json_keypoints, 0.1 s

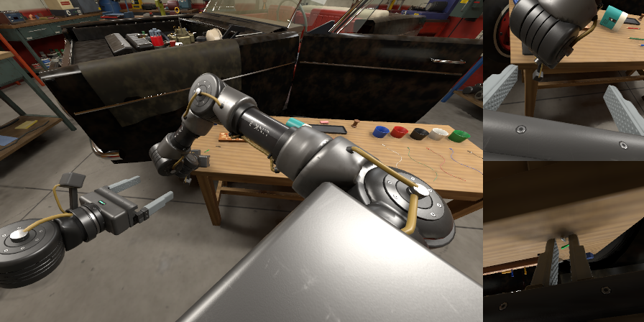R 640 -247 15, 55 -54 -64, 70 71 -1, 15. L 443 -17 210, 37 -83 -41, -91 -42 4, 110. Camera 111 -51 565, 53 -43 -73, -64 -77 0
{"right": {"points": [574.7, -181.9, 92.1, 628.0, -259.3, 15.5, 652.3, -234.6, 15.3]}, "left": {"points": [398.7, 82.8, 259.1, 383.7, -44.4, 212.0, 501.7, 9.8, 207.2]}}

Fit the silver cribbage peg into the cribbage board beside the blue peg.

{"right": {"points": [575.0, -181.6, 91.0, 628.1, -258.9, 14.1, 652.6, -234.0, 14.0]}, "left": {"points": [399.1, 82.6, 258.8, 384.1, -44.6, 211.8, 502.1, 9.6, 207.0]}}
